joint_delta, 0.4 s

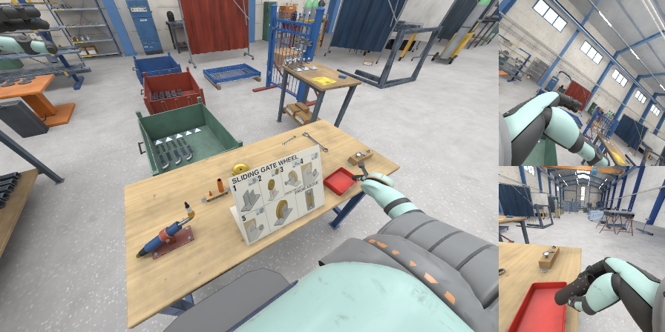R joints -28 45 23 94 21 -62 138, 240 -714 137, 60 -22 -77, -33 -94 1, 16, tips 13 24 104, 20 55 106, 6 51 105. L joints 58 50 -13 125 66 -62 130, 440 68 679, 20 -98 -5, -96 -19 -23, 81, tips 13 10 103, 18 -89 104, 3 -89 105. Torso joints 438. Base. Head -29 46. Camera 63 -41 712, 61 -33 -72, -48 -88 0

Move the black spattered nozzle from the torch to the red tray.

R511491492481485510504485t503519494i497483495m500497499 B500500500 E500499
